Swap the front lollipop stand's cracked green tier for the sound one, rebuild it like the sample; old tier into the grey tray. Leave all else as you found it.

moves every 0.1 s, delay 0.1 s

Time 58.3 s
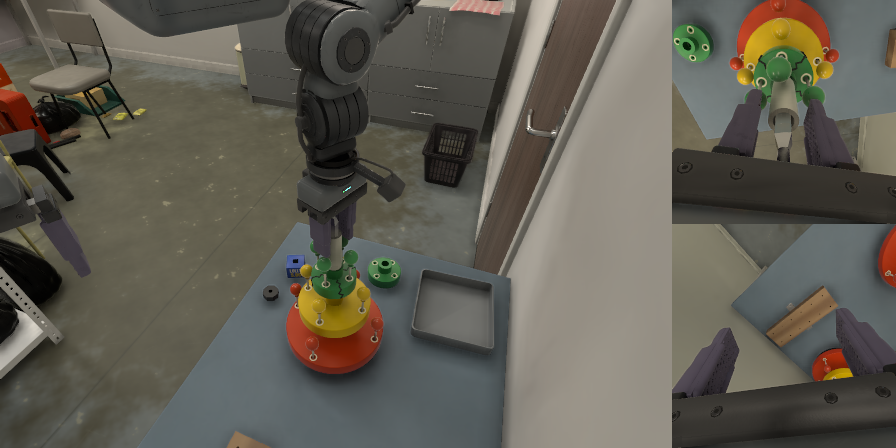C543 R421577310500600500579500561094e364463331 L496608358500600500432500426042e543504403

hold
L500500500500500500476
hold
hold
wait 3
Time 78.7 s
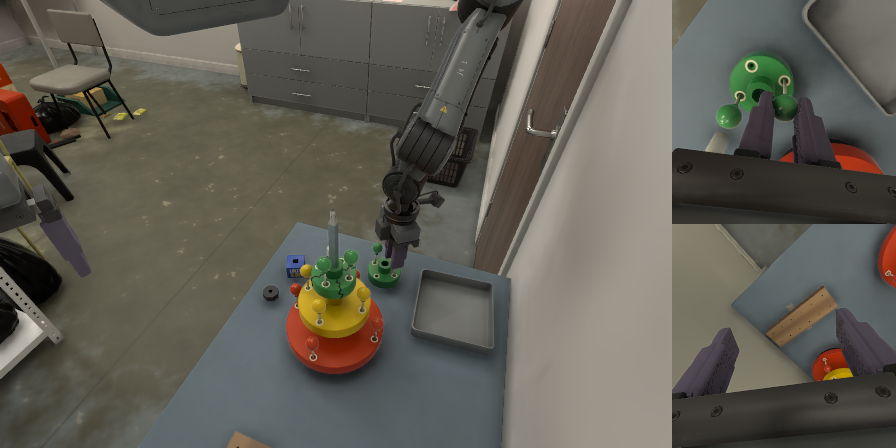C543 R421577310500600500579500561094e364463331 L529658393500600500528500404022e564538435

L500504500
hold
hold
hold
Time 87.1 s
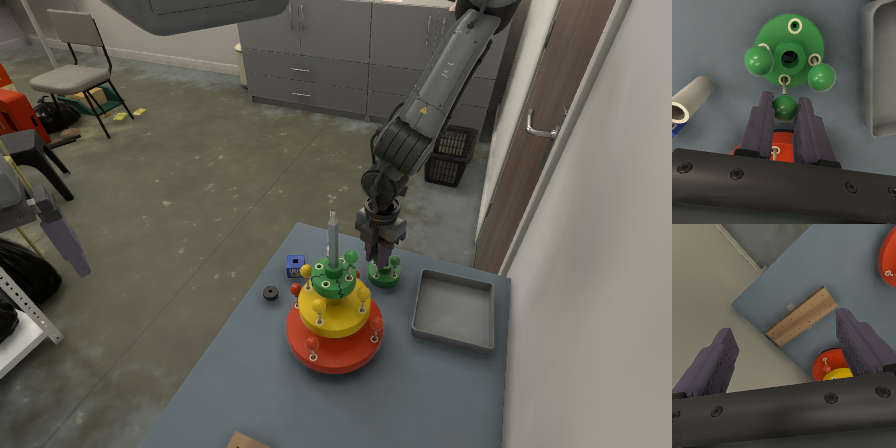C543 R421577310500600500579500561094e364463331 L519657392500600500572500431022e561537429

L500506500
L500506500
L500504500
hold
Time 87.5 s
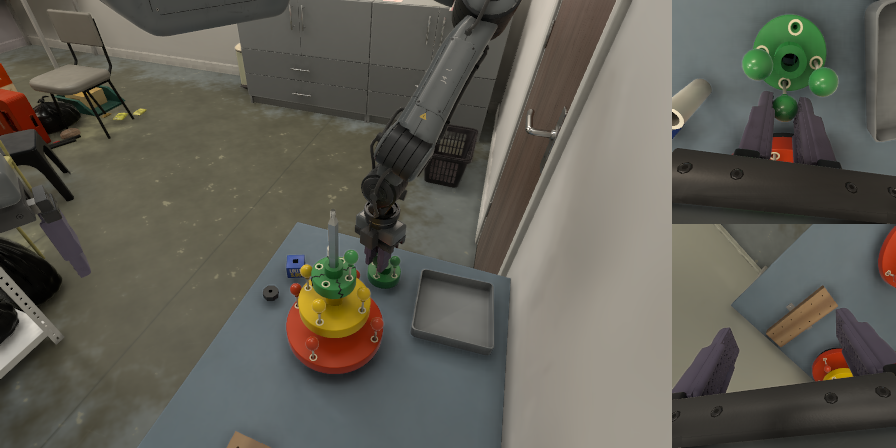C543 R421577310500600500579500561094e364463331 L519659392500600500573500431022e560539430

hold
L500500500500501500516
hold
hold
hold
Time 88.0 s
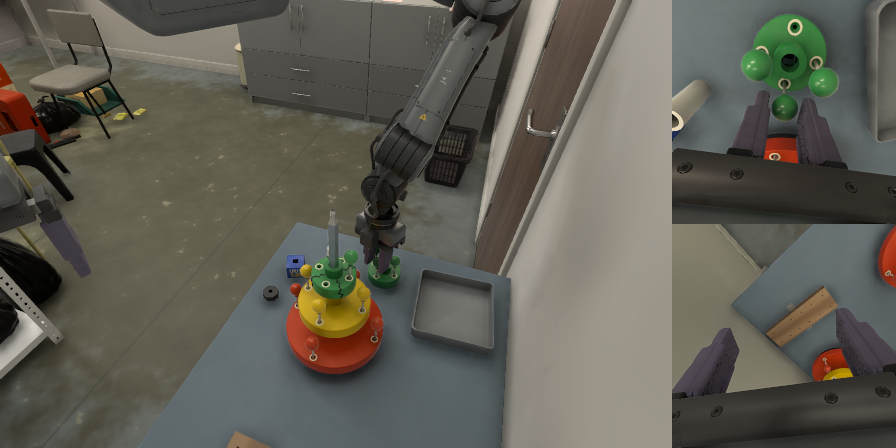C543 R421577310500600500579500561094e364463331 L519659392500600500572500431038e560539430

L500498500
L500487500
L501475500
L500470499500502500500
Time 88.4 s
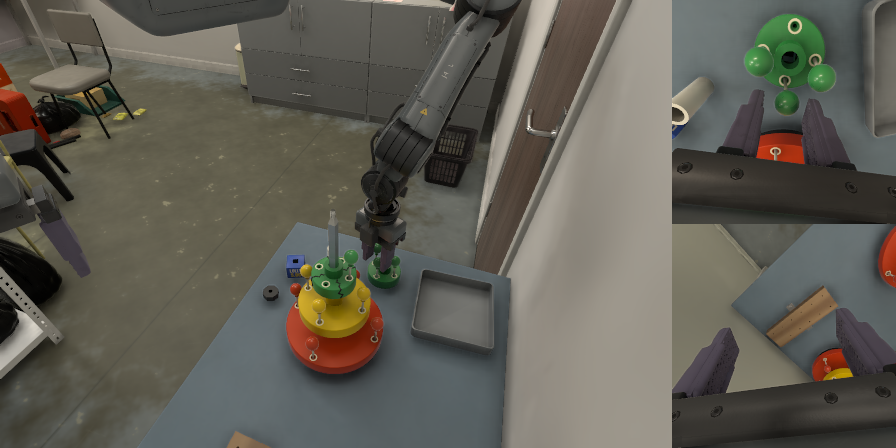C543 R421577310500600500579500561094e364463331 L519655392500600500572500430038e561538430

L499472498501506500500
L498481497501512500500
L498489495500516500500e499487491
L497493495500518500500
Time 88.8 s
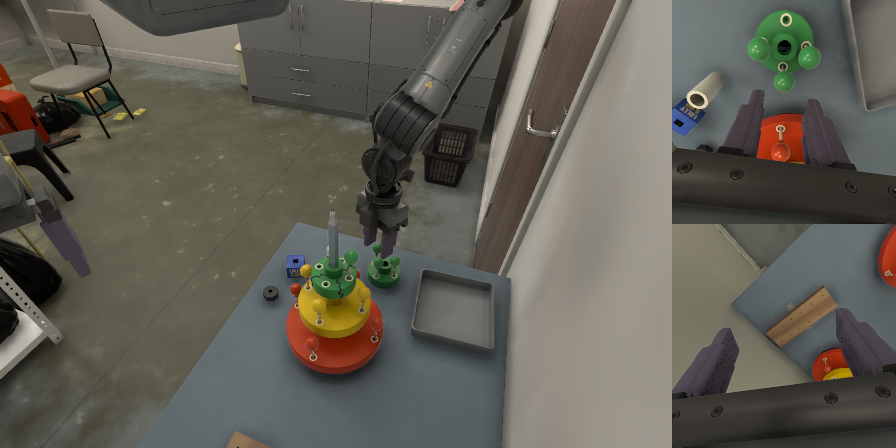C543 R421577310500600500579500561094e364463331 L519645391500600500562500422038e564531430

L498493495500518500500
L498493495500518500500
L498493495500518500500
L498493494500518500500
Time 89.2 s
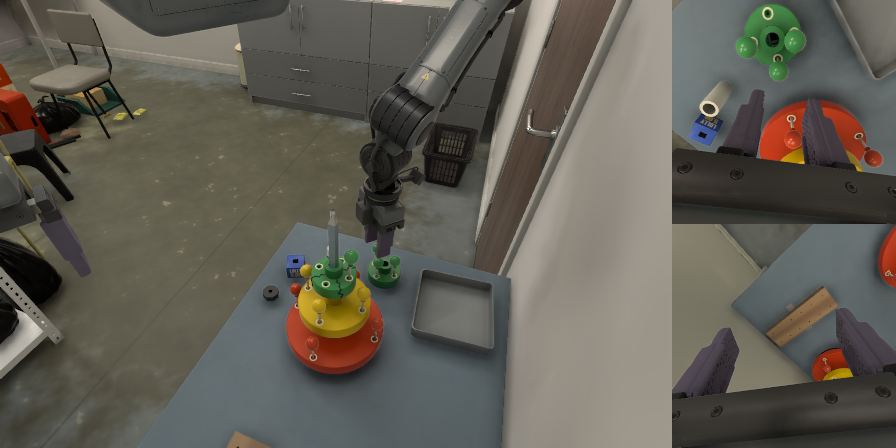C543 R421577310500600500579500561094e364463331 L518642389500600500538500408038e563526427

L498493495500519500500
L498493495500518500500
L497493495500518500500e495489490
L497493494500518500500
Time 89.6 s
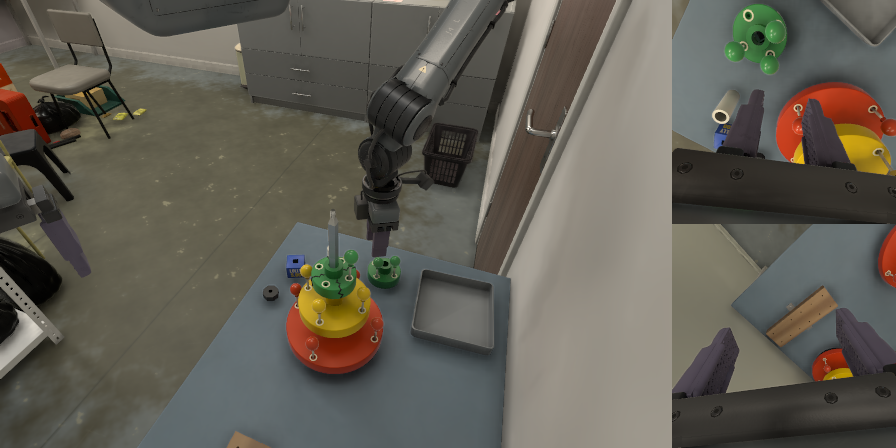C543 R421577310500600500579500561094e364463331 L517638386500600500507500400038e561521422

L498493494500518500500
L498493495500518500500
L498492495500518500500e500500500
L498492495500518500500e500500500
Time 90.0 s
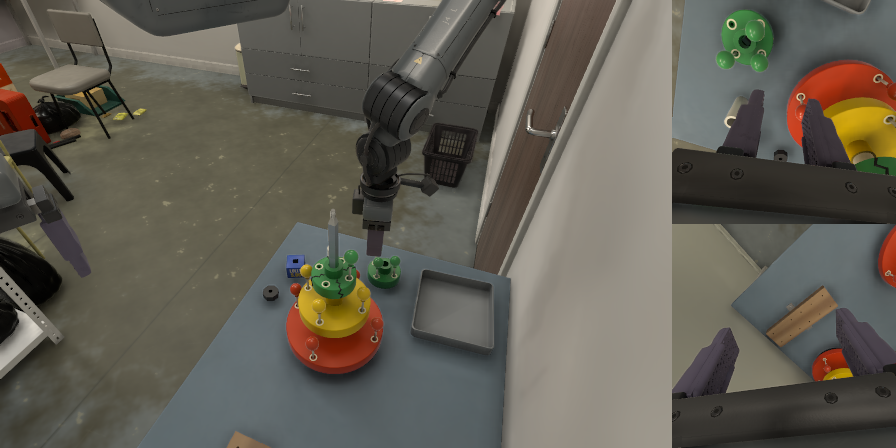C543 R421577310500600500579500561094e364463331 L516635384500600500482500402038e560518420

L498493495500518500500e498496497
L498493495500519500500e496493494
L498493494500518500500e496489493
L498493495500518500500e496491494
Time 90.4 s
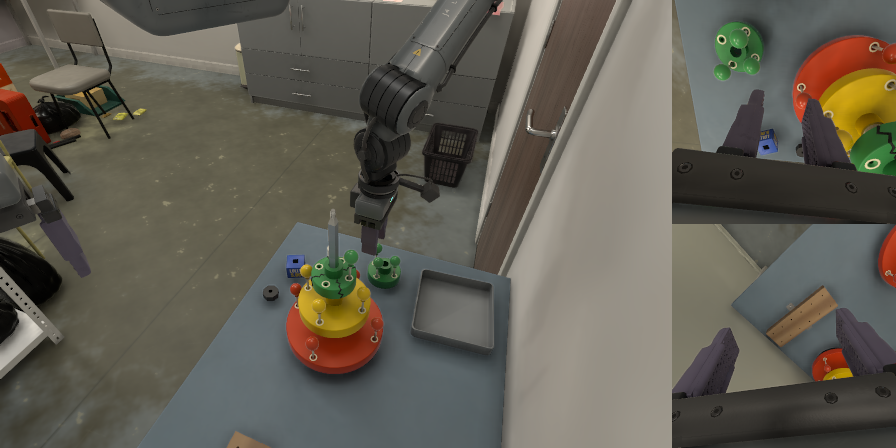C543 R421577310500600500579500561094e364463331 L515632381500600500452500412038e559516418

L498493495500518500500e499496498
L498493495500518500500e501501501
L498493495500518500500e500500500
L498492494500518500500e497494496
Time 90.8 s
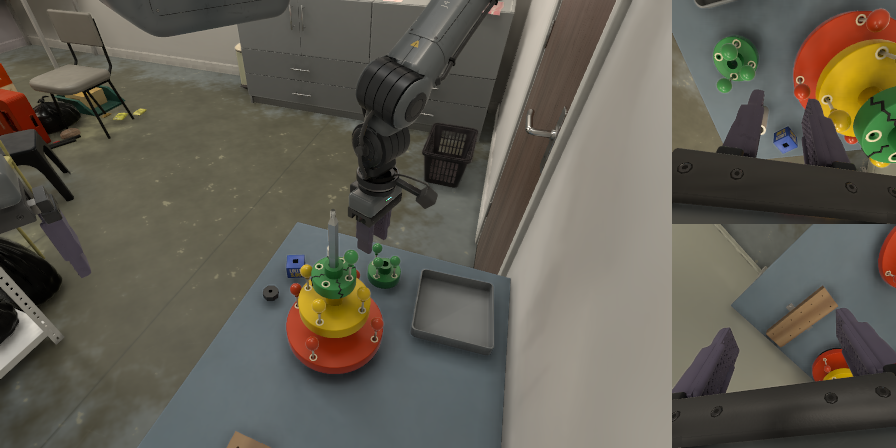C543 R421577310500600500579500561094e364463331 L514629379500600500432500426038e559515418

L498493494500518500500e496489494
L498493495500518500500e496490494
L498493496500518500500e496492495
L497493495500518500500e495491494
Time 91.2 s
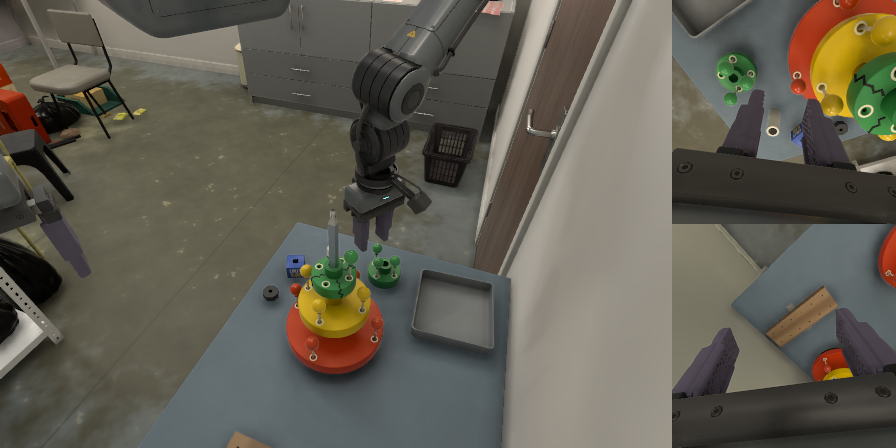C543 R421577310500600500579500561094e364463331 L513626377500600500415500448038e557511416

L498493493500519500500
L498493495500518500500
L498492496500518500500
L498493495500518500500
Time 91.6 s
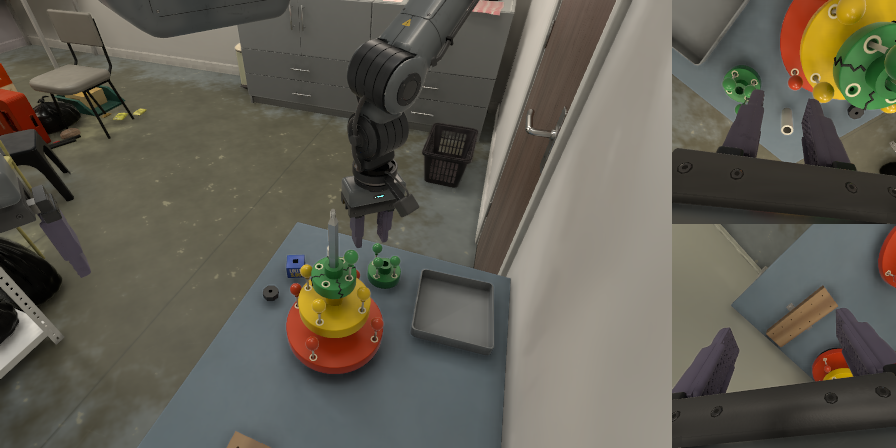C543 R421577310500600500579500561094e364463332 L512623375500600500403500474038e555507414

L498493495500518500500
L498493495500518500500
L498493494500518500500e499500499
L497493494500518500500e499501499
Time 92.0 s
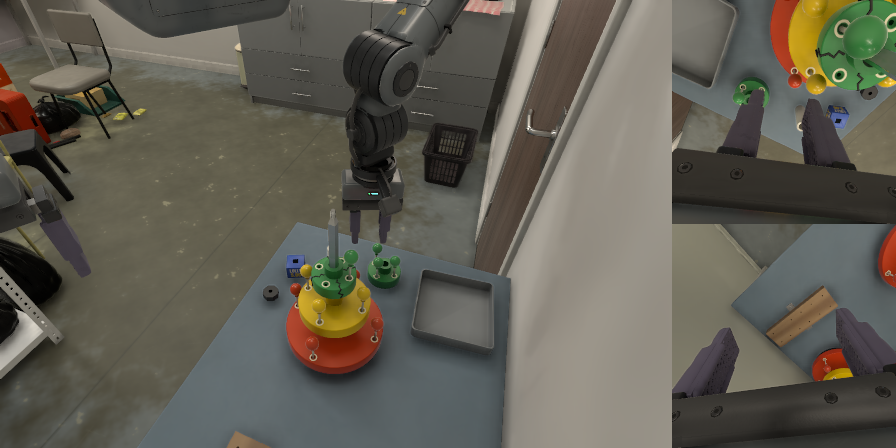C543 R421577310500600500579500561094e364463331 L511619372500600500400500506038e554504412

L498493495500518500500
L498493495500518500500
L497493495500518500500
L497493494500519500500
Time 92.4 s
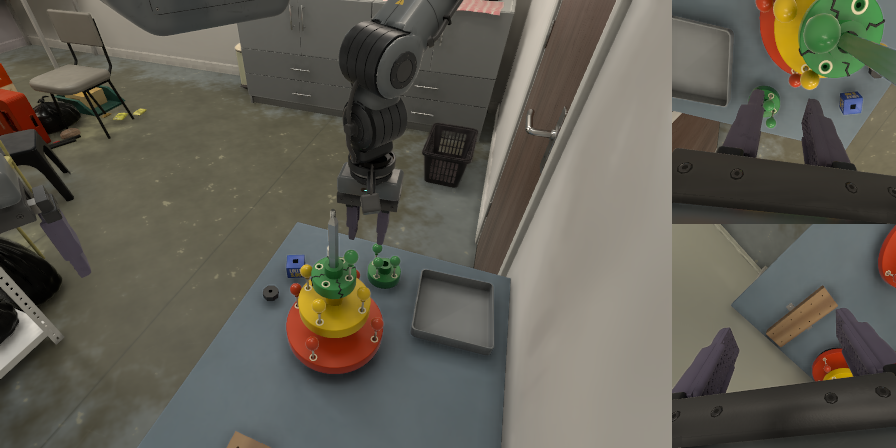C543 R421577310500600500579500561094e364463331 L510616370500600500405500530038e553502411

L498493494500519500500
L498494495500518500500
L498495494500518500500
L497495493500518500500
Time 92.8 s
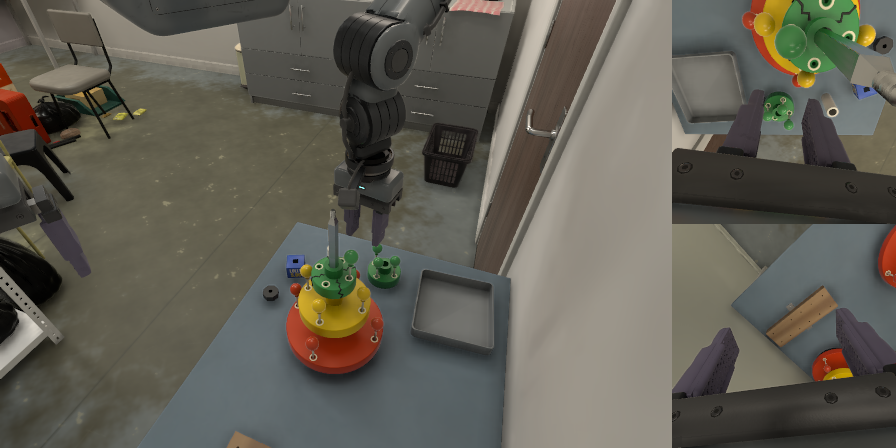C543 R421577310500600500579500561094e364463331 L509613367500600500417501556038e550498409

L497495493500518500500
L497495493500518500500
L497496493500518500500
L497497492500518500500
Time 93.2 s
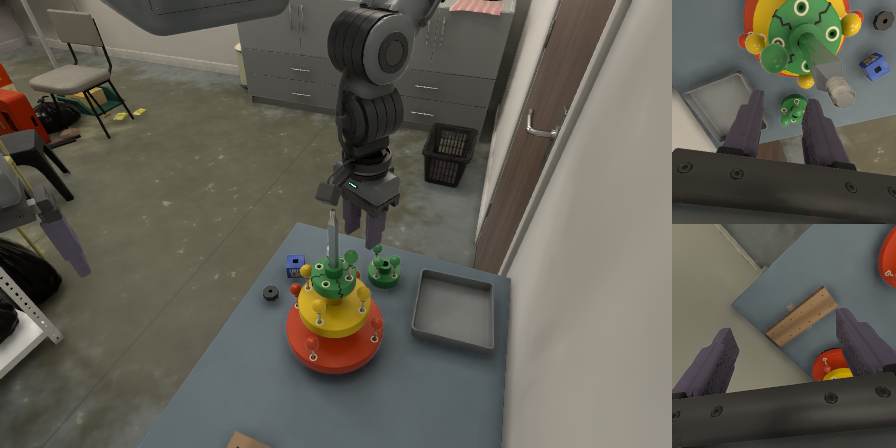C543 R421577310500600500579500561094e364463331 L508611364500600500436500577038e547495407

L497497492500518500500
L497496492500518500500
L497496492500518500500
L496496492501518500500
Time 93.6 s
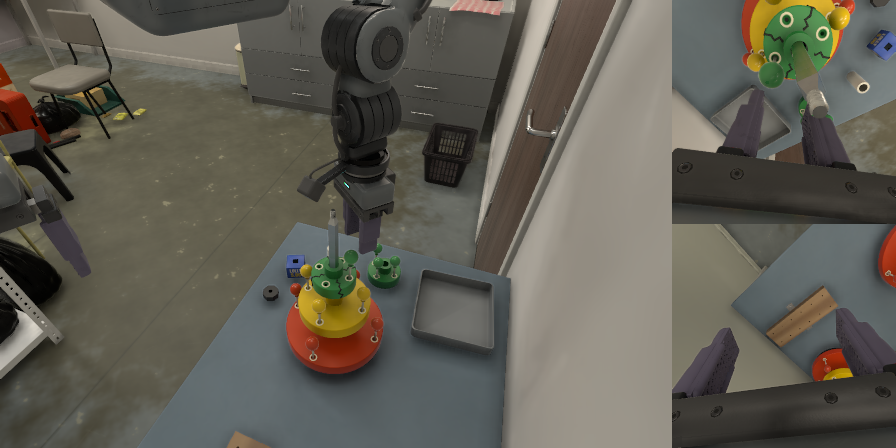C543 R421577310500600500579500561094e364463331 L507610361500600500460501592038e544492405

L497496492500518500500e489490495
L497497492500518500500
L497497493500518500500e495499497
L496496493500518500500e500504499
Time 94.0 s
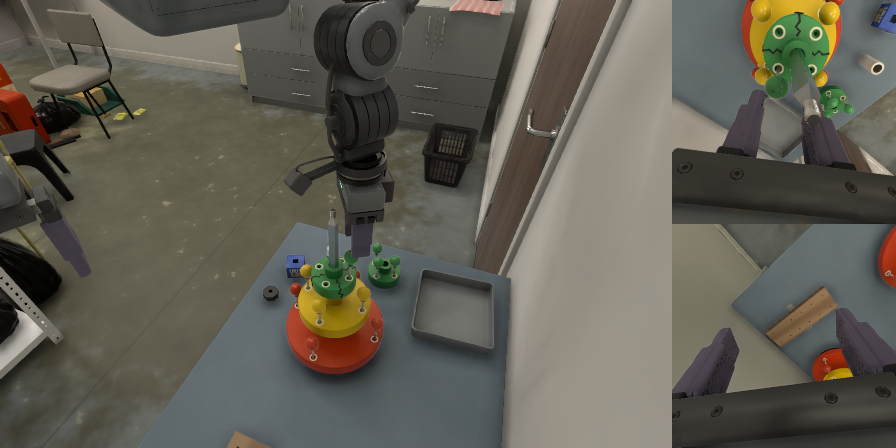C543 R421577310500600500579500561094e364463331 L505608357501600500487500599038e539489402

L497497493500517500500
L498498494500513500500
L499498496500509500500
hold
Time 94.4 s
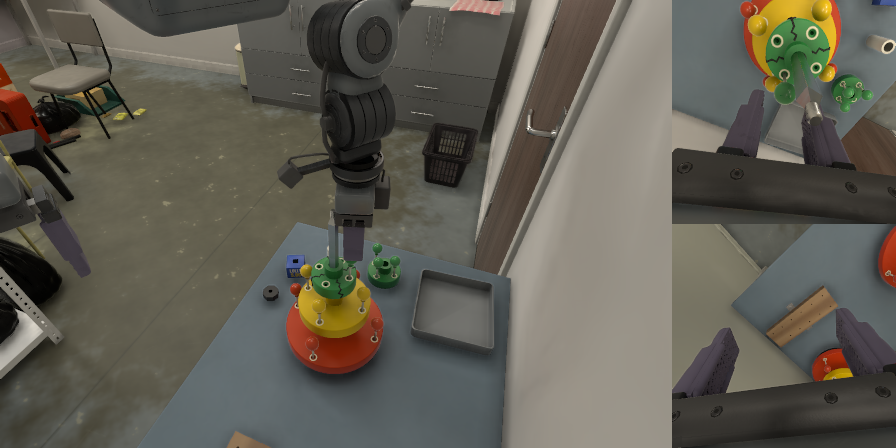C543 R421577310500600500579500561094e364463331 L504607354500600500510500600038e537489401

hold
hold
L499511500e504514499
L500520500500501500500e505523498
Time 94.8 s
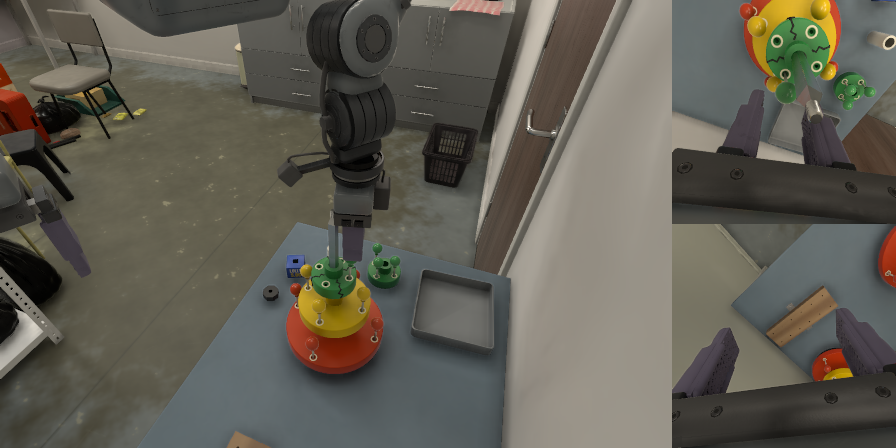C543 R421577310500600500579500561094e364463331 L504607354500600500512500599038e537489401

L500520501e503520498
L500514500e500512498
L500507499
hold
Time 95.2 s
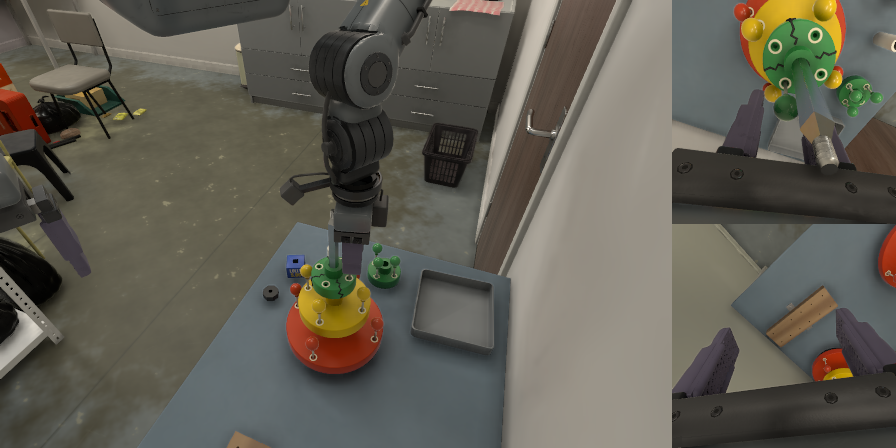C543 R421577310500600500579500561094e364463331 L504615354500600500513500599038e538497400

L500500500
hold
L500500500500500500479
hold
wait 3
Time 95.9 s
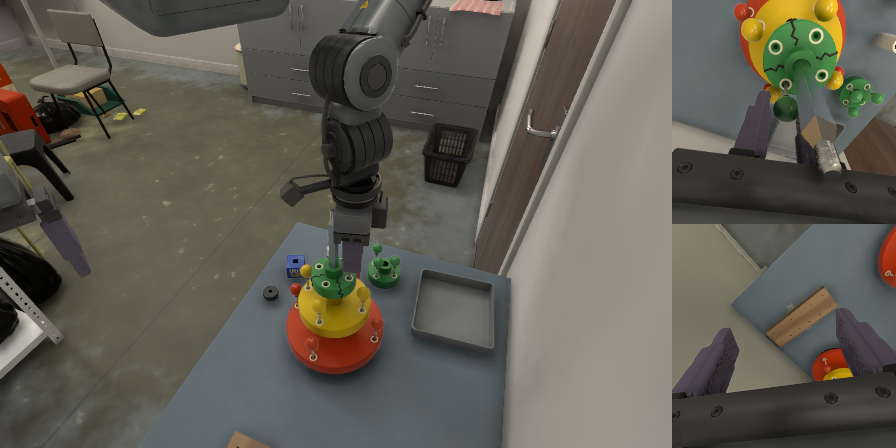C543 R421577310500600500579500561094e364463331 L504615354500600500513500599023e538497400

hold
L500498500500500500494
L500488500
L501477501500499500500
L502473504500498500500
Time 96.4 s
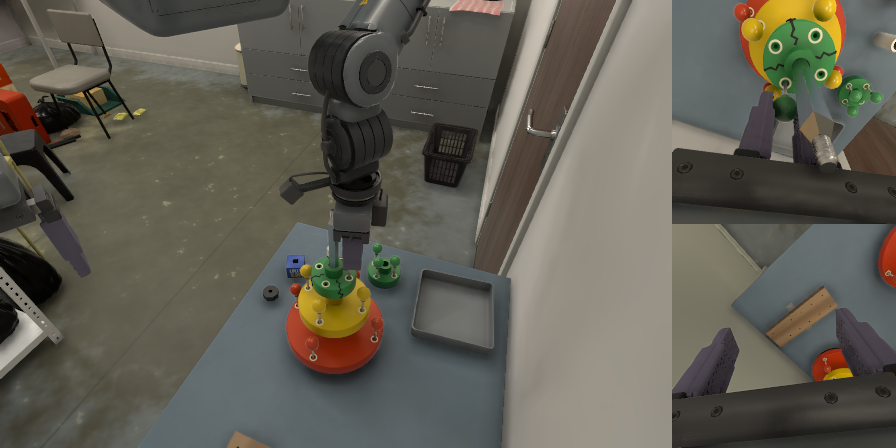C543 R421577310500600500579500561094e364463331 L504613354500600500513500599022e538496400

L505477508500497500500
L509491516501493501500
L513506524501489501500
L517517532500486500500
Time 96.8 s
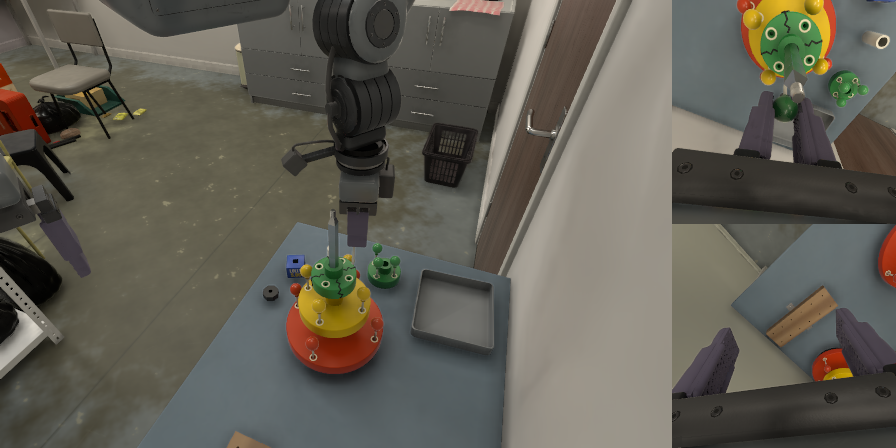C543 R421577310500600500579500561094e364463331 L506604358500600500507500600022e543489405

L519523536500484500500
L519528536500483500500e526523520
L518531534500482500500e529538525
L517534532500482500500e529544528
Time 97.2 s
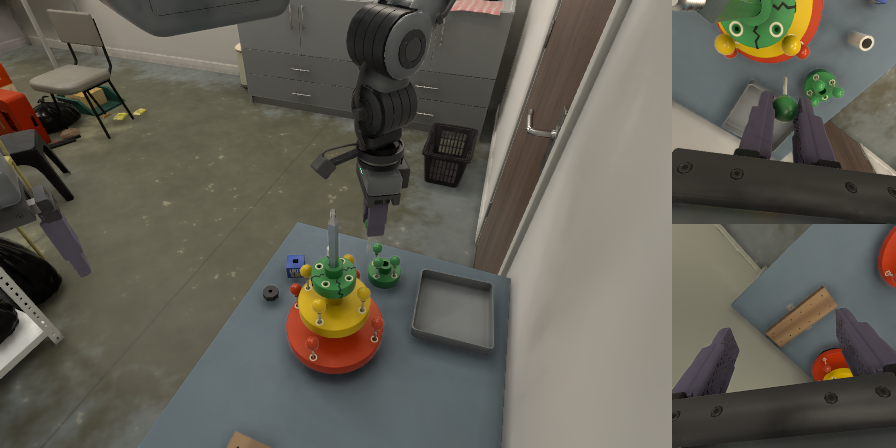C543 R421577310500600500579500561094e364463331 L515615375500600500480500598022e558501416

L518537531500483500500e523542529
L517538529500483499500e518541529
L516539529500482500500e514534527
L516539529500482500500e511529526
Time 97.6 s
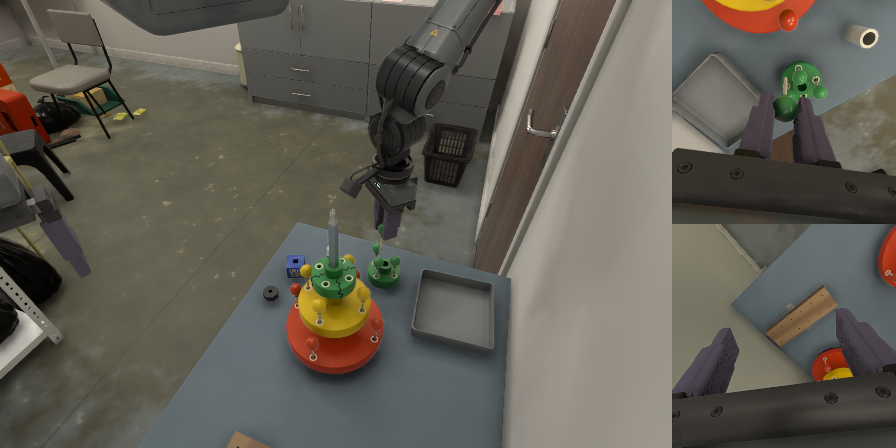C543 R421577310500600500579500561094e364463331 L523632388500600500454500589022e566518429

L516538529500483500500e510533532
L514534526500485500500e508530531
L512529523499487500500e505520524
L509521515499490499500e502512514
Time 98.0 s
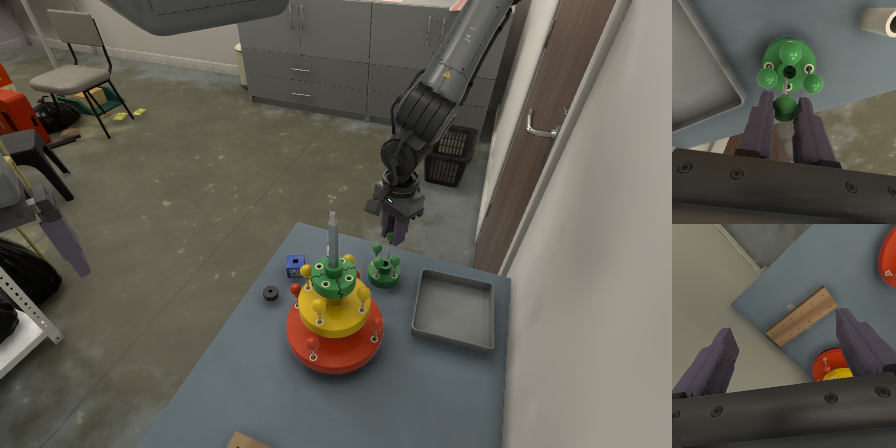C543 R421577310500600500579500561094e364463331 L528646399500600501435499576022e569529439

L506513510500493500500e501508509
L503507505
hold
hold
